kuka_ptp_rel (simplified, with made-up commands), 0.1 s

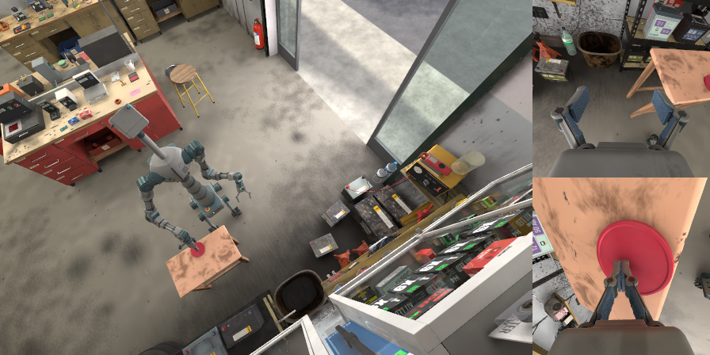R joints 11 31 -29 89 14 -60 -53, 508 -300 745, 50 -7 -86, -86 10 -50, 0. L joints 4 -11 32 115 38 -77 135, 492 288 920, 80 -34 -50, -29 -94 17, 96. Torso joints 452. Base. Camera 1197 167 2791, -37 19 -91, 63 77 -9

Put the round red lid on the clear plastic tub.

R: PTP_REL {A1 -1.27, A2 0.47, A3 0.10, A4 1.55, A5 -0.48, A6 -0.24, A7 0.73}
R: GRIP(0.1)
